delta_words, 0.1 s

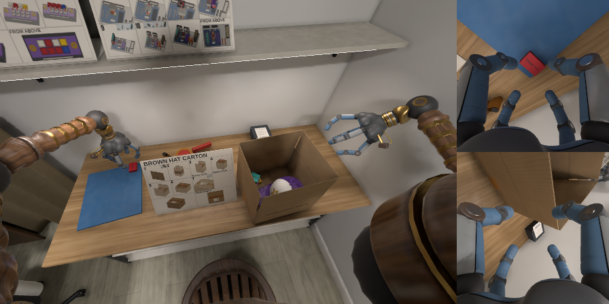R 478 588 537, -70 71 10, -39 -50 78, 99, tips 0 -60 179, 59 0 179, 0 59 179, -60 0 179. L -572 796 589, 0 100 0, -96 0 -29, 82, tips 0 51 179, 51 0 179, 0 -51 179, -50 0 179. Base. Camera 905, 0 78 62, 100 0 0

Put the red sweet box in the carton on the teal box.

R right 0 open 1t500500500i500500500m500500500r500500500 L right 1 down 19 tipaway 0 open 1t500500500i500500500m500499500 B500500500
